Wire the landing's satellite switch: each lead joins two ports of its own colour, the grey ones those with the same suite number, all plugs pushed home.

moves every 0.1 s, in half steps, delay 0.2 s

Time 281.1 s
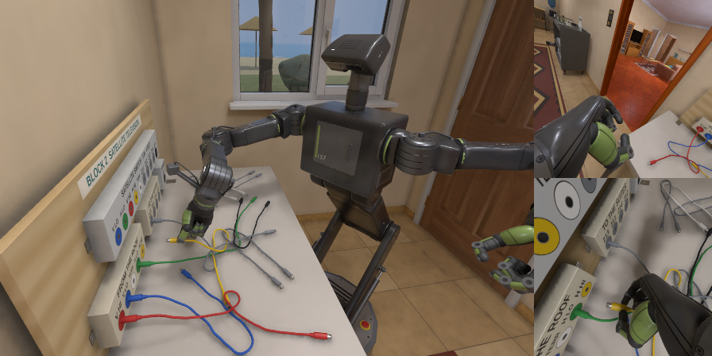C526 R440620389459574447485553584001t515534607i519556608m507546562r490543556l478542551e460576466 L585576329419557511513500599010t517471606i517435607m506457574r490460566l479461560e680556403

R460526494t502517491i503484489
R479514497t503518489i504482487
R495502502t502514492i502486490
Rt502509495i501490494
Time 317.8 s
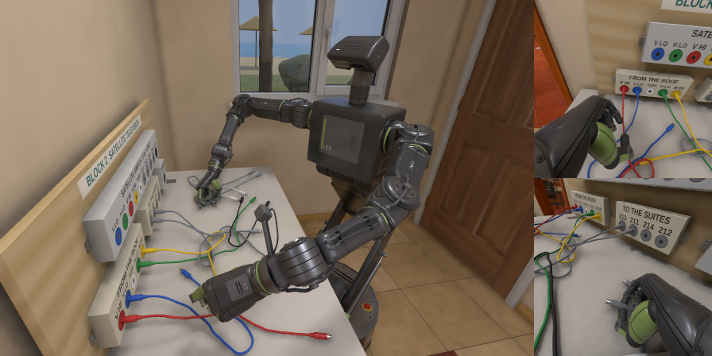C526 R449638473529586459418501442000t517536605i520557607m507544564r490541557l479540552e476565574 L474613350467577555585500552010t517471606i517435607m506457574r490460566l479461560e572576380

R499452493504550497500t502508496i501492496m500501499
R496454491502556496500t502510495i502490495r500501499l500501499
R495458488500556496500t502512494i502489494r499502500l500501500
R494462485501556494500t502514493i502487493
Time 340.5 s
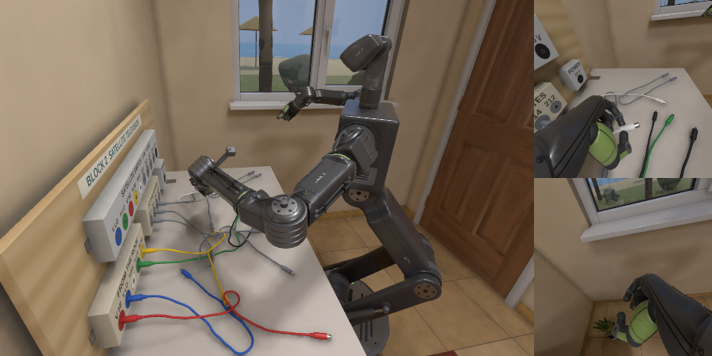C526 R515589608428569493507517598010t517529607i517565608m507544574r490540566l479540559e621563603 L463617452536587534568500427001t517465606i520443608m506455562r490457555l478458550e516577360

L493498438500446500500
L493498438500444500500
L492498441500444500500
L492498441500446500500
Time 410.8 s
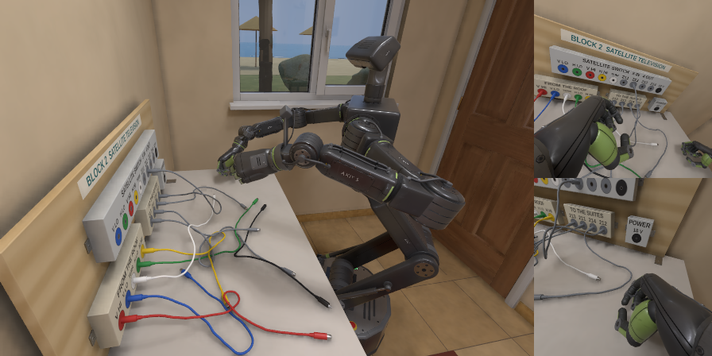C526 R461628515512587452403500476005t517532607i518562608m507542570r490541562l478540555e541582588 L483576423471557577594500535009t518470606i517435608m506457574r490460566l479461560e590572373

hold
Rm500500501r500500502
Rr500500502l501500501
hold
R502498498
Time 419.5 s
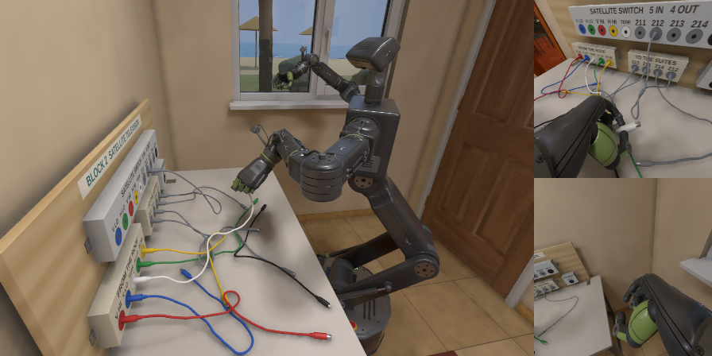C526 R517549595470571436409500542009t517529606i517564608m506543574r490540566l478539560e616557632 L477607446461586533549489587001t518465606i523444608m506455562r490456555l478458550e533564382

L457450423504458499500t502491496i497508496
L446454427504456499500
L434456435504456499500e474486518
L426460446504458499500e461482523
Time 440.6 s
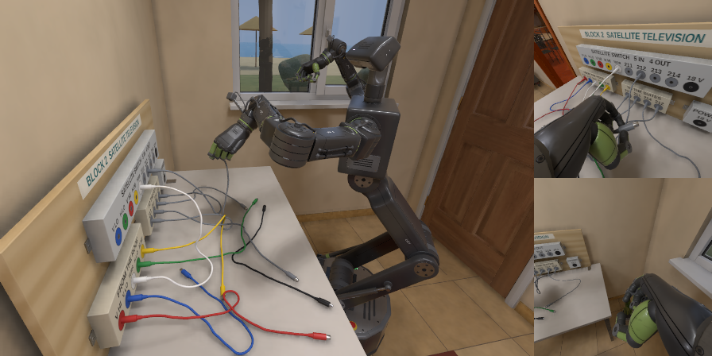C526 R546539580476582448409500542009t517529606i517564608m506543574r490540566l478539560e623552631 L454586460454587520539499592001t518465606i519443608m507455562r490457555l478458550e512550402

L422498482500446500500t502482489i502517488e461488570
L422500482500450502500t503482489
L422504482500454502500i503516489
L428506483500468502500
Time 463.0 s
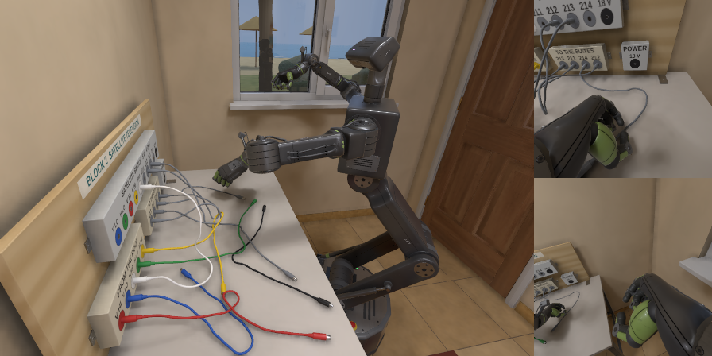C526 R517549595470571436409500542009t517529606i517564608m506543574r490540566l478539560e617556632 L458628502471586541581500558007t517469607i518437608m506456573r490460564l479461558e499567423

Ll500500501
L503492496502502502500
L504476487504512503500
L505458472507522505500
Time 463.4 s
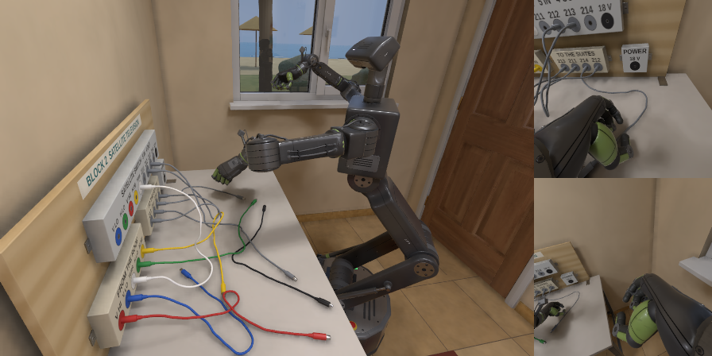C526 R517549596470571436409501542009t517529606i517564608m506543574r490540566l478539560e617555632 L458627502471586541581500558009t517471607i518435608m506456574r490460566l479461559e499567422

L507440459513534506500e548474403
Re500498500 L512432447517542507500e569472387
L513430439517546505500
L513432437518546503500
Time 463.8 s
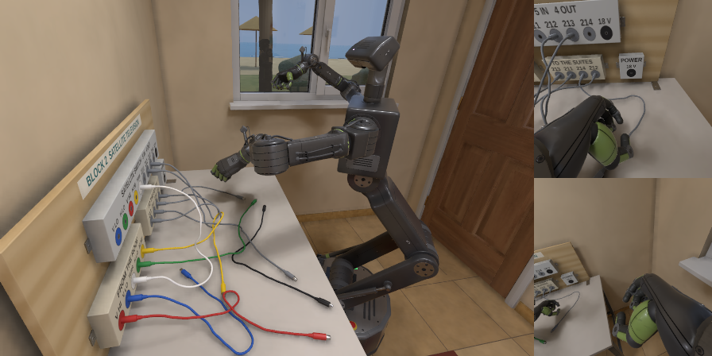C526 R517549595470571436409500542009t517529606i517564608m506543574r490540566l478539560e617555632 L459615494479581554593500537010t517471607i518435608m506456574r490460566l479461560e509562403

L513436439518542503500
L512444443516540503500
L512450447514536502500
L511454451514532501500
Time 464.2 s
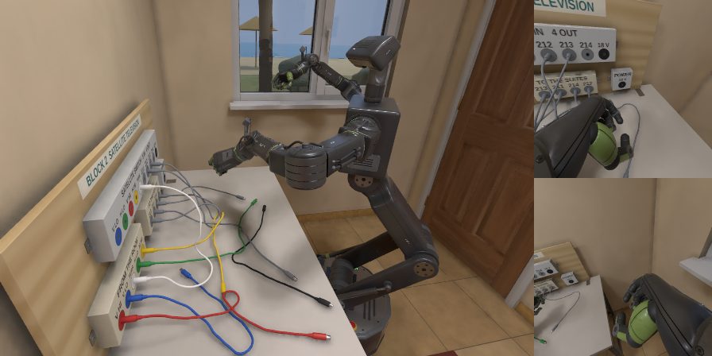C526 R517549595470571436409500542009t517529606i517564608m506543574r490540566l478539560e617555632 L462603483495574567600499509010t517471607i518435608m506456574r490460566l479461560e529561384

L510456455514532499500
L509460461512530500500
L510466465510526500500
L508476479506518499500
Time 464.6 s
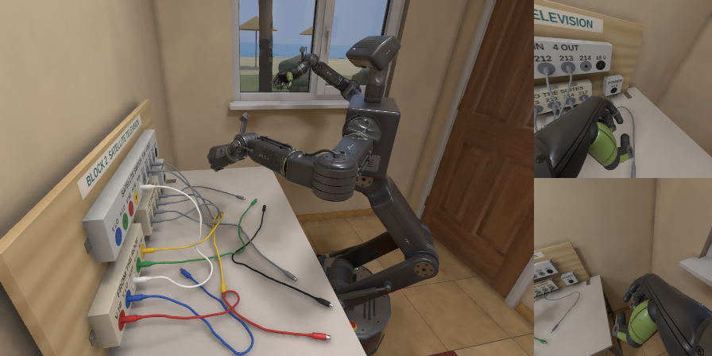C526 R517549595470571436409500542009t517529606i517564608m506543574r490540566l478539560e617555632 L465592472511567574599500485010t517471607i518435608m506456574r490460566l479461560e539562379

hold
R502498500
hold
L502498500
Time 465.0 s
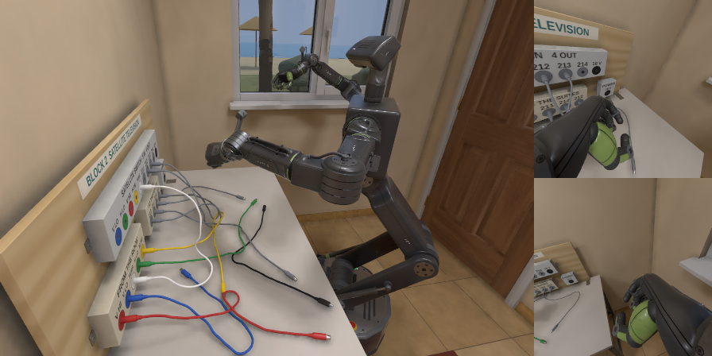C526 R517549595470571436409500542009t517529606i517564608m506543574r490540566l478539560e617555632 L466589468519564574597500475010t517471607i518435608m506456574r490460566l479461560e540562378

hold
hold
L504498501
hold
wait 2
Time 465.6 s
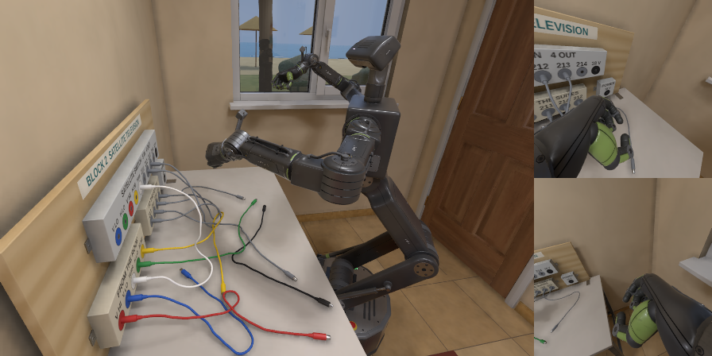C526 R517549595470571436409500542009t517529606i517564608m506543574r490540566l478539560e617555632 L466589469519564574597500475010t517471607i518435608m506456574r490460566l479461560e540562378

B501505503
B503515509
B506527517
B508537525
B510546530
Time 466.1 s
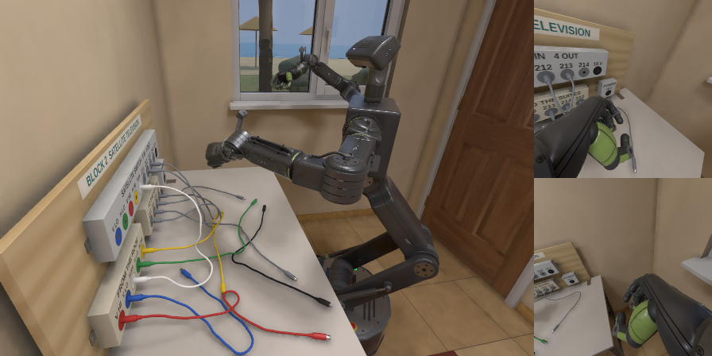C526 R514549592471570435409500541009t517529606i517564608m506543574r490540566l478539560e610555627 L465588464518565574597500477010t517471607i518435608m506456574r490460566l479461560e540562371

B511553534
B512557536
B511557537
B511554535
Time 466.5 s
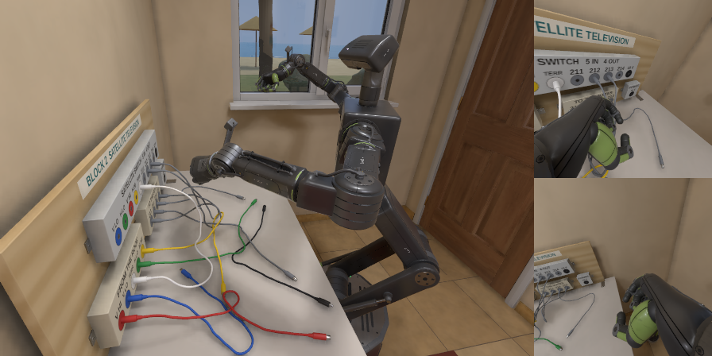C526 R493549562478571433405500532009t517529606i517564608m506543574r490540566l478539560e585555607 L457589431511564576599500486010t517471607i518435608m506456574r490460566l479461560e542562346

L504496501 B510549532
B509542527
B507533521
B505522514
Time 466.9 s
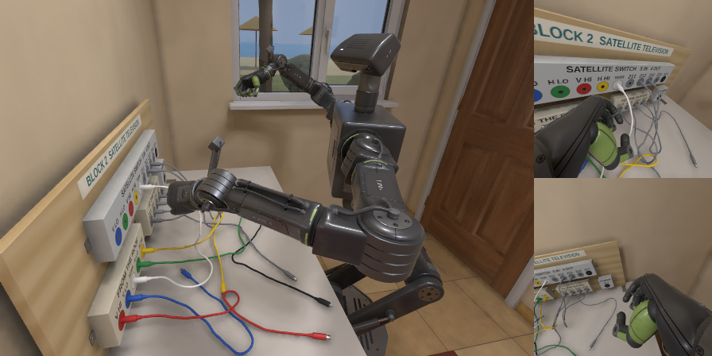C526 R475549529485571431402501522009t517529606i517564608m506543574r490540566l478539560e563555586 L453589395503564577600500497010t517471607i518435608m506456574r490460566l479461560e546562321

B502510507
hold
hold
hold
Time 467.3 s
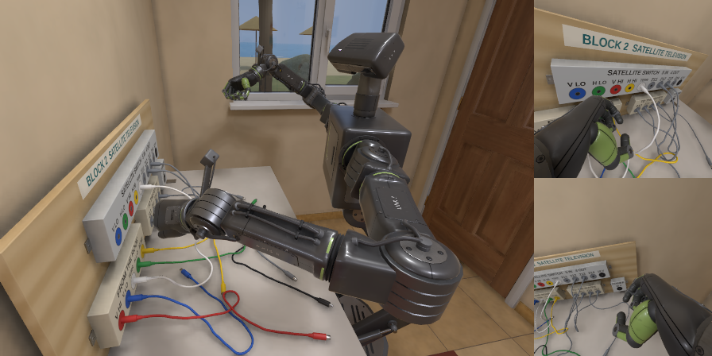C526 R469549517488571431402500518009t517529606i517564608m506543574r490540566l478539560e558555579 L453589382500564577600500500010t517471607i518435608m506456574r490460566l479461560e547562314

hold
hold
hold
hold
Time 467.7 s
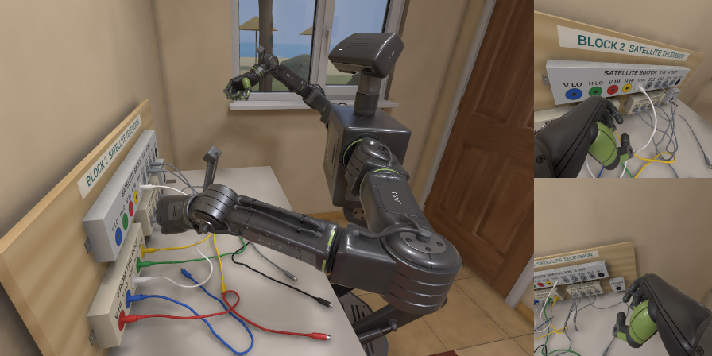C526 R470549519488571431402500518009t517529606i517564608m506543574r490540566l478539560e558555580 L453589384500564577600500500010t517471607i518435608m506456574r490460566l479461560e547562314

hold
hold
R501498498
R501498489495498497500
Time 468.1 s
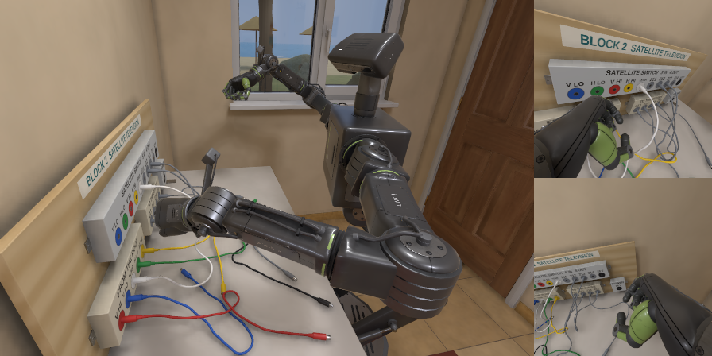C526 R470549519488571431402500518009t517529606i517564608m506543574r490540566l478539560e557555579 L453589383500564577600500500010t517471607i518435608m506456574r490460566l479461560e547562314

R499500478488496497500
R498500466482494496500
R498498453475492493500
R498498442467490489500
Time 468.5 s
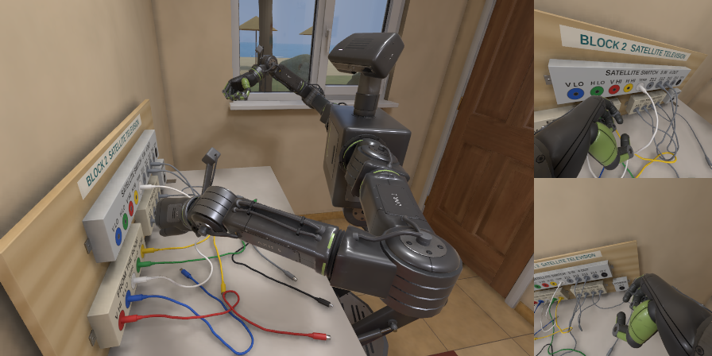C526 R470549515490567426401503516009t517529606i517564608m506543574r490540566l478539560e556555579 L453589383500564577600500500010t517471607i518435608m506456574r490460566l479461560e547562314

R497496435460490486500
R495492429452490480500
R496488428446490475500e464524492
R493486429439492470500
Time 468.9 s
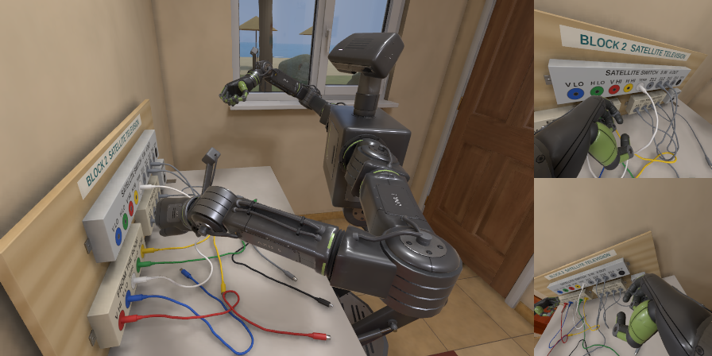C526 R469547501502545411401516506009t517529606i517564608m506543574r490540566l478539560e550557578 L453589383500564577600500500010t517471607i518435608m506456574r490460566l479461560e547562314

R488484435433494464500
R480482442427498457500
R473486454424500449500
R462492467420502439500
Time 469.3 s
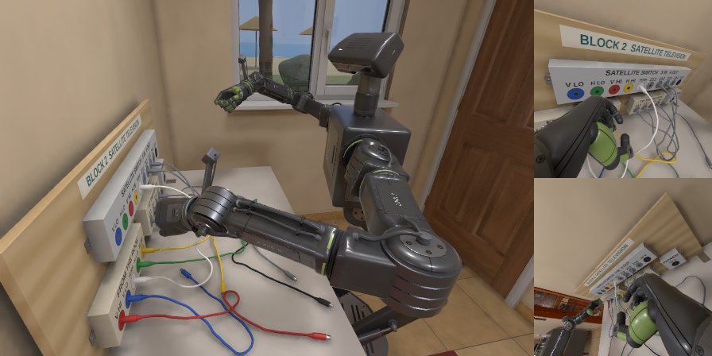C526 R467542485513496401409538487009t517529606i517564608m506543574r490540566l478539560e542564575 L453589383500564577600500500010t517471607i518435608m506456574r490460566l479461560e547562314

R447508482417508431500
R435528497419512423500
R429556507418514416500
R425590514418516407500
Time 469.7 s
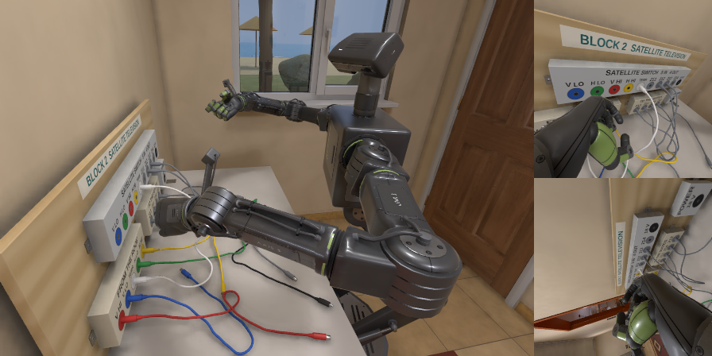C526 R455541480492437422433561458009t517529606i517564608m506543574r490540566l478539560e535577571 L453589383500564577600500500010t517471607i518435608m506456574r490460566l479461560e547562314

R428628517421518399500
R437652517419520390500
R452656513415518383500e500570462
R469650510412518382500e499558464
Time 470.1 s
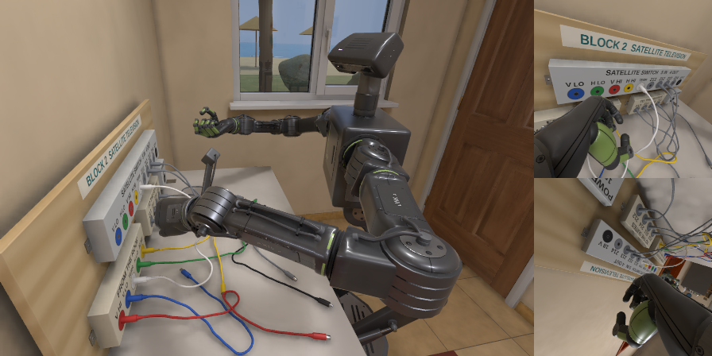C526 R436564484432432472473559424009t517529606i517564608m506543574r490540566l478539560e533595563 L453589383500564577600500500010t517471607i518435608m506456574r490460566l479461560e547562314

R484646510415522383500
R497634521427528391500
R512624526440532397500e497520483
R530612525449530401500e496518485
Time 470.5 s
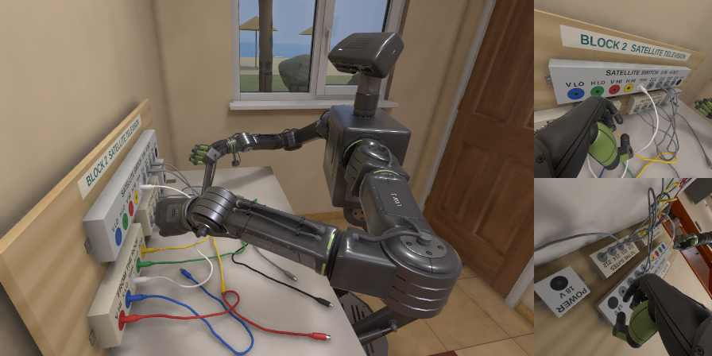C526 R428600488401508509492512401009t517529606i517564608m506543574r490540566l478539560e533604557 L453589383500564577600500500010t517471607i518435608m506456574r490460566l479461560e547562314

R549598514454526404500e497514488
R565582502457522407500e497510488
R575564491461518413500e498510490
R579546486465516418500e498510490
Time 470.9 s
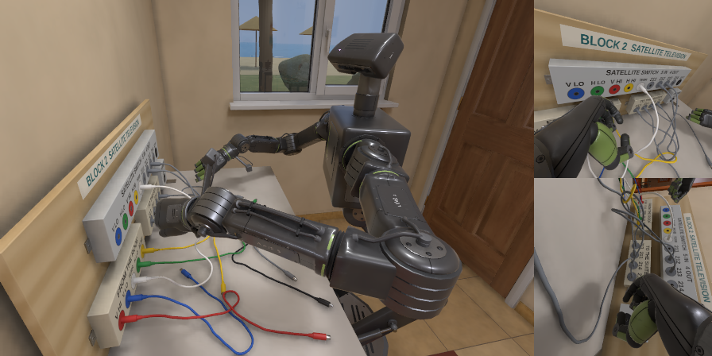C526 R437627492437577510469487406009t517529606i517564608m506543574r490540566l478539560e532608554 L453589383500564577600500500010t517471607i518435608m506456574r490460566l479461560e547562314

R580528484469512424500e498508490
R578512483473508430500e497506492
R570500491478504439500e496506494
R561490497482500448500e495502496
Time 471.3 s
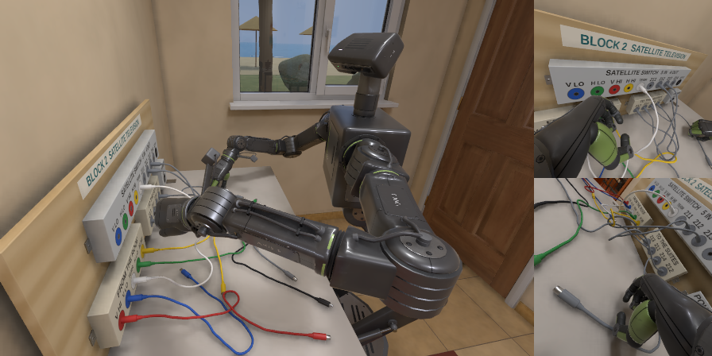C526 R457638488493599490451488414009t517529606i517564608m506543574r490540566l478539560e532610552 L453589383500564577600500500010t517471607i518435608m506456574r490460566l479461560e547562314

R549484507487498457500e496498498
R540480514490496465500e496496500
R530480516493496472500e497496501
R522482515494496480500
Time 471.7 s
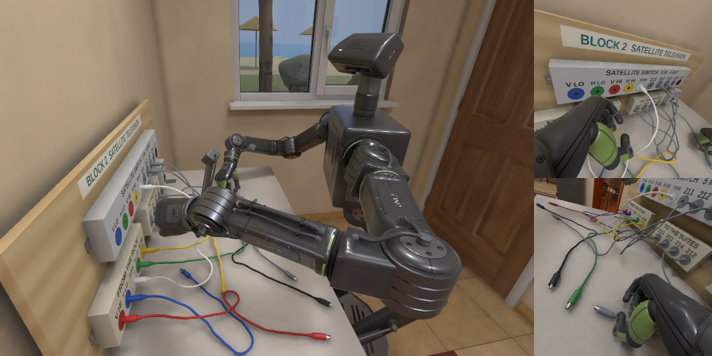C526 R471636487530593478448497415009t517529606i517564608m506543574r490540566l478539560e532610552 L453589383500564577600500500010t517471607i518435608m506456574r490460566l479461560e547562314

R516486512495496487500
R510490507497498492500
R505496504
hold
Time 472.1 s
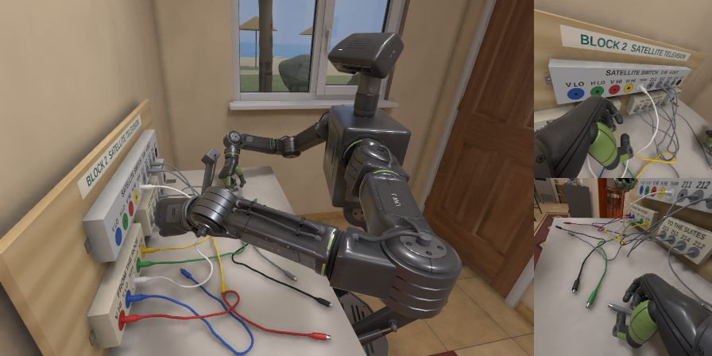C526 R476632490543587475450500413009t517529606i517564608m506543574r490540566l478539560e531609552 L453589383500564577600500500010t517471607i518435608m506456574r490460566l479461560e547562314

hold
R502498501
hold
hold
R500498504
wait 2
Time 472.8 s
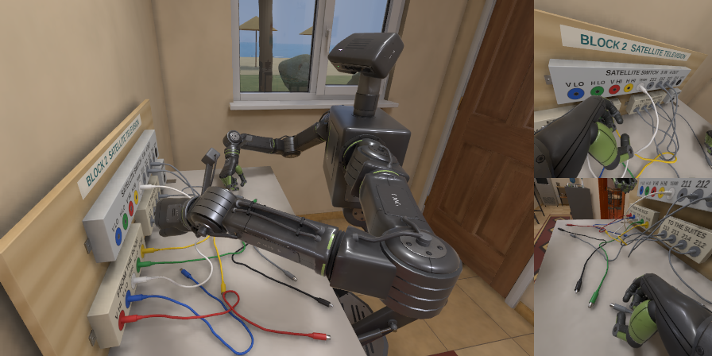C526 R476632490544586475450500413009t517529606i517564608m506543574r490540566l478539560e531609552 L453589383500564577600500500010t517471607i518435608m506456574r490460566l479461560e547562314

R504498502
hold
R501502498
R497514492
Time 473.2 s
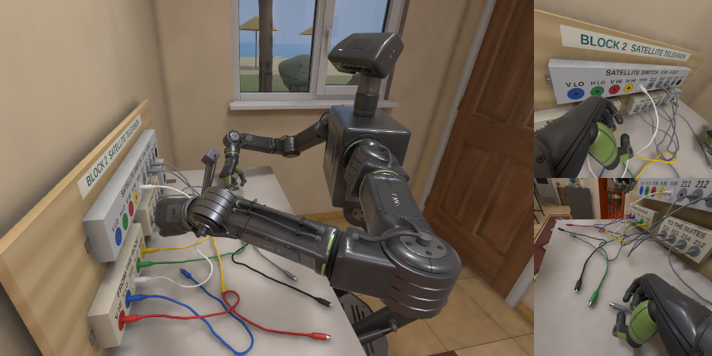C526 R476632490544586475450500413009t517529606i517564608m506543574r490540566l478539560e532609553 L453589383500564577600500500010t517471607i518435608m506456574r490460566l479461560e547562314

R495524487499502502500
R495526487
R495526491500502500500
R497522497
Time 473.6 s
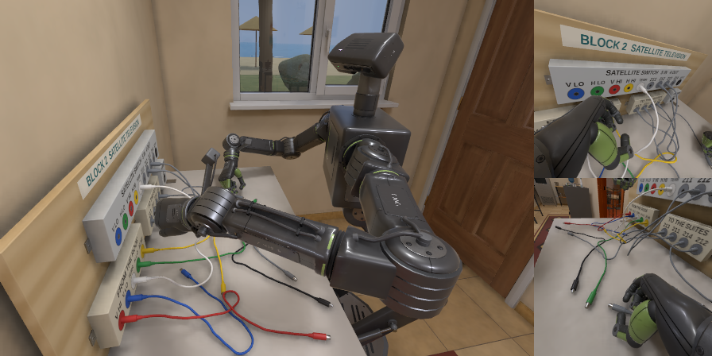C526 R474636488543587474449500414009t517529606i517564608m506543574r490540566l478539560e531611551 L453589383500564577600500500010t517471607i518435608m506456574r490460566l479461560e547562314

R500520500
R502520501
R504516502
hold
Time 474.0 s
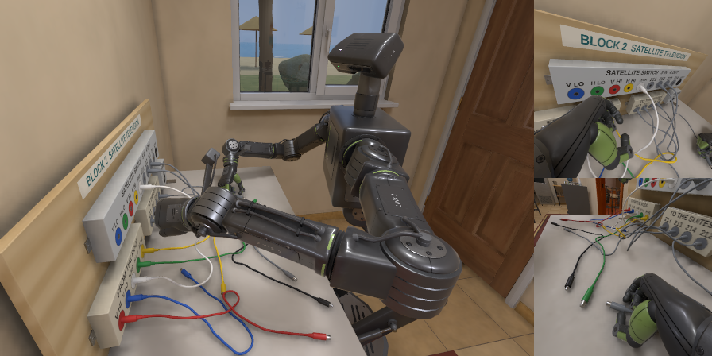C526 R474642487543587474448500414009t517529606i517564608m506543574r490540566l478539560e532613549 L453589383500564577600500500010t517471607i518435608m506456574r490460566l479461560e547562314

R504506502
Rt500503500i500497500
Rt500505500i501495500
hold
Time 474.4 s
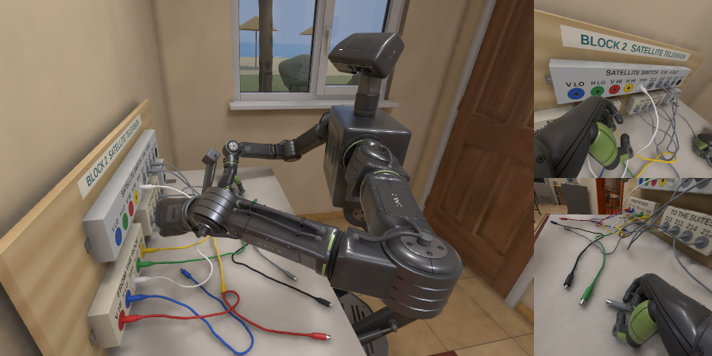C526 R474642487542587474449499414009t518529606i518564607m506543574r490540566l478539560e532613549 L453589383500564577600500500010t517471607i518435608m506456574r490460566l479461560e547562314

Ri500496501
Rt499502501i500496501
Rt499500501i500496501
Rt499499500i500498500
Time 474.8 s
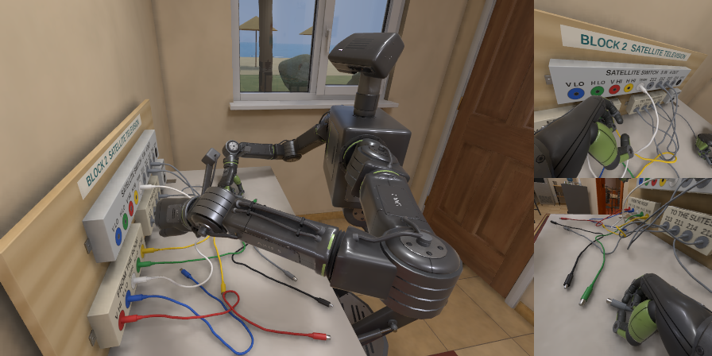C526 R474642487542587474448499414002t518534606i518559608m506543574r490540566l478539560e532613549 L453589383500564577600500500010t517471607i518435608m506456574r490460566l479461560e547562314

Rt500508496i501491495m500500498r500501498l501500498
Rt501515492i503486491m500500497r500500497
Rt502518490i504484490m500500497l501500497
Rm500500497r500500497
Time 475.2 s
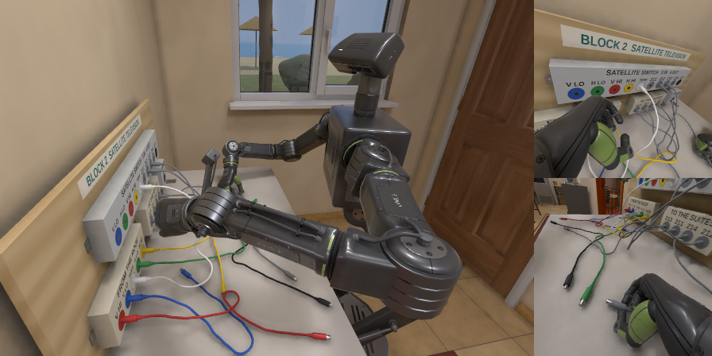C526 R474642487543587474449500414000t518535605i519557607m506543572r490540564l479539558e532613549 L453589383500564577600500500010t517471607i518435608m506456574r490460566l479461560e547562314

Rm500500497r500500497l501500498
Rm500500497l500500498
Rm500500497r500500497l500500498
hold
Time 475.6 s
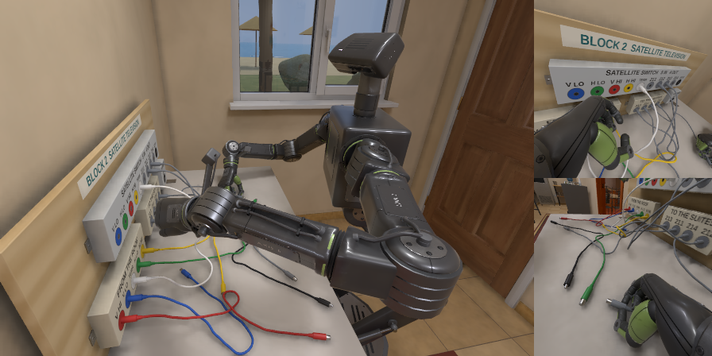C526 R474642487543587474449499414000t518535605i519557607m506543568r491540561l479539555e532613549 L453589383500564577600500500010t517471607i518435608m506456574r490460566l479461560e547562314

R502502501m500500497r500500497l500501498
R502482501503504499500
R499456502503510499500m500500497r499501498l500501498
R494438499503524497500t501513493i503487492m500501498l500501498
R489438495507540494500t501509496i502490495m500501498r500501498
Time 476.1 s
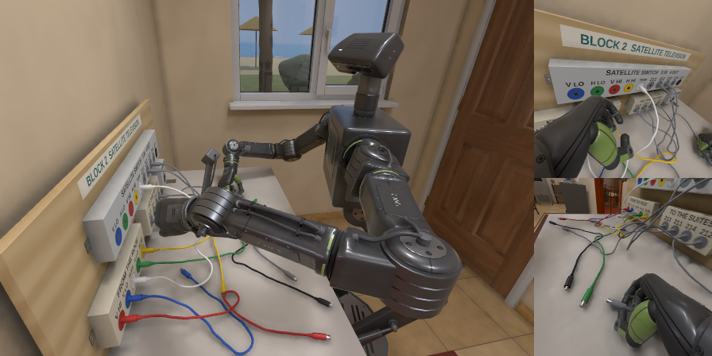C526 R473638487542587473445501416000t518536605i519557607m506543565r490540558l479540553e532612550 L453589383500564577600500500010t517471607i518435608m506456574r490460566l479461560e547562314

R485442493509550491500t500506497i501493496m500501498r500501499
R484446492509554491500t501508496i502491495m500501499l500501499
R481450493507554490500t501511495i502489494r499502499
R478454490505554489500t501513493i502488493
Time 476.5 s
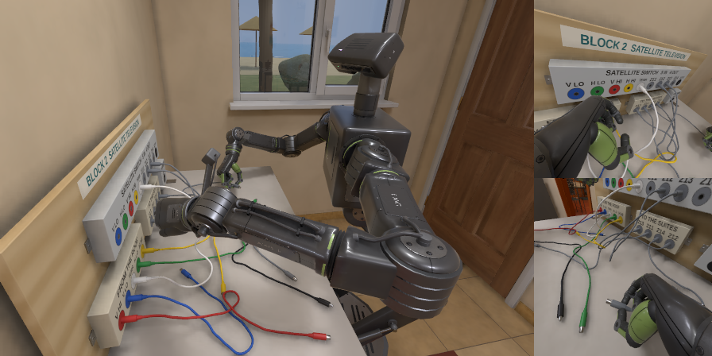C526 R469624485535586464417510445001t518535605i519557607m506545562r490541556l478542551e532608554 L453589383500564577600500500010t517471607i518435608m506456574r490460566l479461560e547562314

R475458488505552489500t502514492i503486492
R472458485503552488500t502516491i503485490
R470460484503554488500t503517490i499485490
R468462483501554487500
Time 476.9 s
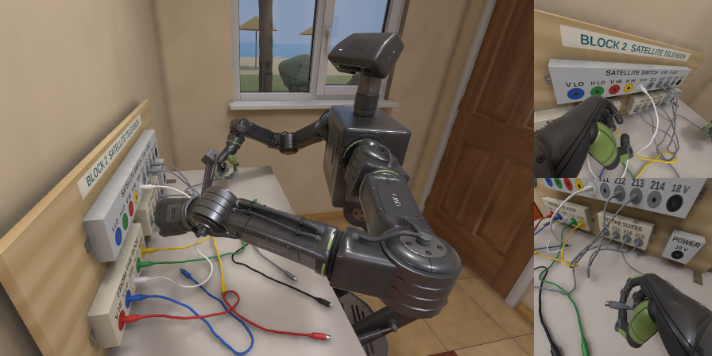C526 R463616482527585455404518477000t517535605i520556607m506545563r490543556l478542551e527605553 L453589383500564577600500500010t517471607i518435608m506456574r490460566l479461560e547562314

R465464481500554487500
R462466482500554487500t502515492i503486491
R464468483499554488500
R465466481496554489500t502511494i502489493
